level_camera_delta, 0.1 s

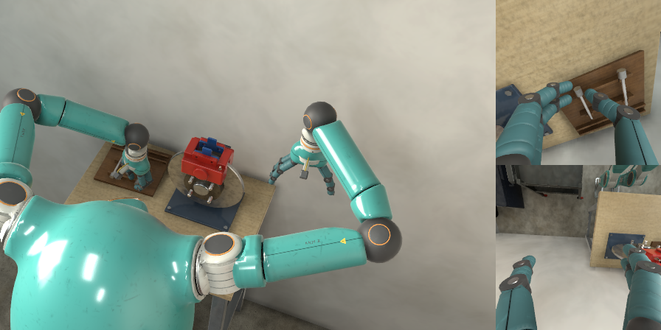R 274 1262 1013, 0 100 0, -98 0 21, 126, tips 0 -75 146, 12 74 147, -12 74 147. L -160 1559 1221, -4 99 15, -75 -13 65, 18, tips 0 18 146, 12 -17 147, -12 -17 147. Base. Camera 1612, 8 76 64, 99 -11 0

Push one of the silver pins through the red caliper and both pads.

R500500500 L498513496500500499501t500500500i500500500m500500500
